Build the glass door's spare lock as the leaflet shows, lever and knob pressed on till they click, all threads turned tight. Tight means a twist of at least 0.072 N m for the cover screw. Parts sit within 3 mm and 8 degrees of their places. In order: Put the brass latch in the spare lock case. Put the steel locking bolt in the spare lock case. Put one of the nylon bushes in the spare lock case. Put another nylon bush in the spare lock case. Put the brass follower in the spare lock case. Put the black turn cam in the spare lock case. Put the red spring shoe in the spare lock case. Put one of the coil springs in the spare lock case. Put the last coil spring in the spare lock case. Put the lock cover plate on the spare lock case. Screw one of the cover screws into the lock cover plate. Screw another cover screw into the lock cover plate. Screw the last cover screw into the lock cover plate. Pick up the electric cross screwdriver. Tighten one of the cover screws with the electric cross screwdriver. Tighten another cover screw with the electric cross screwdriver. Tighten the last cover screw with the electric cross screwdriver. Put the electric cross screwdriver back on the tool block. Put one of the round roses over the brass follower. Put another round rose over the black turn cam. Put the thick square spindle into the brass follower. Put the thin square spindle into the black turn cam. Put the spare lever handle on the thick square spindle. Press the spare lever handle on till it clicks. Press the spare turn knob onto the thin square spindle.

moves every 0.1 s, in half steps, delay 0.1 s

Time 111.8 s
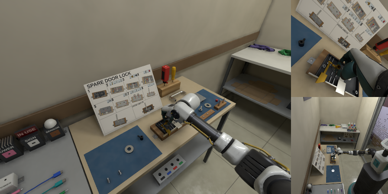C538 R529651383498600499441500581005t515532624i516560625m507545563r490543556l478542551e583610293

hold
hold
R500504500
hold
hold
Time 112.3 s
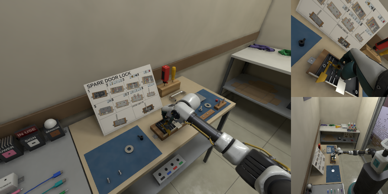C538 R529651383498600499441500581005t515532624i516560625m507545563r490543556l478542551e583610293

R501504502
R500504500
hold
R497504500
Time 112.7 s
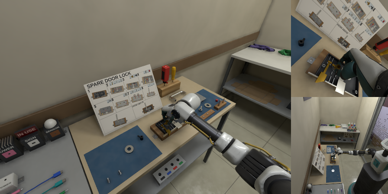C538 R530651383498600499441500581005t515532624i516560625m507545563r490543556l478542551e583610293

hold
hold
hold
R499506498
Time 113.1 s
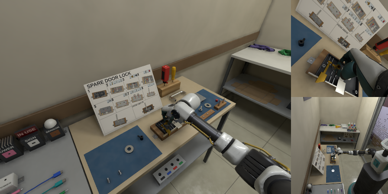C538 R530651383498600499441500581005t515532624i516560625m507545563r490543556l478542551e583610293

R499508498
hold
hold
hold
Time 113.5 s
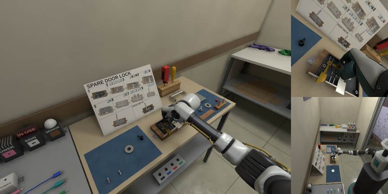C538 R530651383498600499441500581005t515532624i516560625m507545563r490543556l478542551e583610293

R497502500
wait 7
Rt500509497i501492498
Rt500504499i500497499
Rt500499500i500501500
Rt500497500i500503500
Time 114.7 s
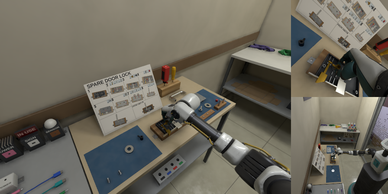C538 R529651383498600499441500581007t515531624i515561625m507545563r490543556l478542551e583610293

Rt500495500i500505500
hold
Rm500499503r500499502l500499502
Rm500499506r500499504l500499503
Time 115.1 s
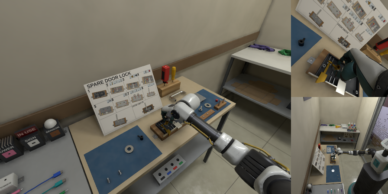C538 R529651383498600499442500581013t515527624i515565625m507545563r490543556l478542551e582610293

R499500498i499501500r500497505l500498503
R499496498r500499506l501498505
R499492498m499500502r500500504l501499503
R499490498m499500502r500501503l500500503
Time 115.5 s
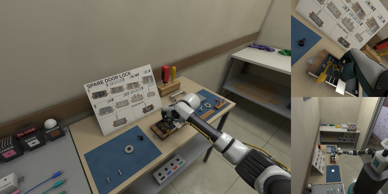C538 R529650383498600499442500581014t515526624i515567625m507544569r490540563l478540556e583610293

R499488498r500500502l500500502
R499482498m500500502r500500502
R497476500m500500502
R497466500m500500502r500500501l501500501
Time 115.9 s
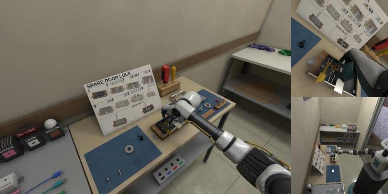C538 R530647383498600499442500581014t515526624i515567625m506544571r490541565l478540558e584609294

R499460498m500500502
R499462498m500500502
R497470500m500500502
R497482500m500500502
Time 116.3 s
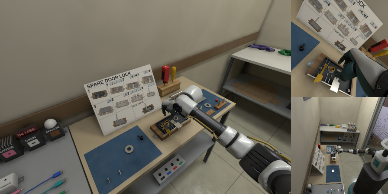C538 R530640383498600499442500581014t515526624i515567625m506543573r490540566l479540559e586606296

hold
hold
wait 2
R474510485500524500500t500499500i500501500
R450516472502550499500
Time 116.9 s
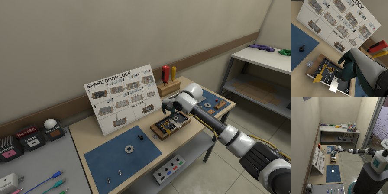C538 R529638383498600499441500581014t515526624i515567625m506543574r490540566l479540559e586605296

R431518464502564499500
R434516467502566499500
R434518467499566498500
R435518466499564498500
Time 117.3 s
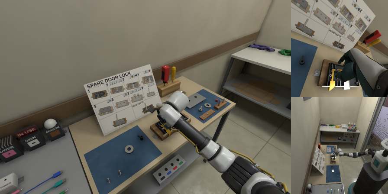C538 R517641376498600500482499598015t515526624i515568625m506543574r490540566l479540559e563620288

R432518465499564498500
R432518465500566497500
R434516467500564497500
R436516467500560497500
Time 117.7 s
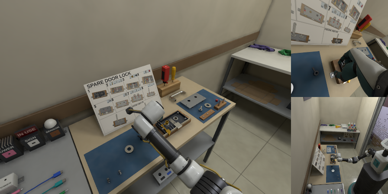C538 R506644370499600500522500598015t515525624i515568625m506543574r490540566l479540559e544622282

R447514472500550500500
R459512478500538500500
R475508486500526500500
R483506490499518498500
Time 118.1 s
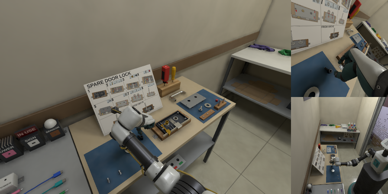C538 R496647364499600501555500584015t515525624i515568625m506543574r490540566l479540559e527618279

R491504494
hold
hold
hold
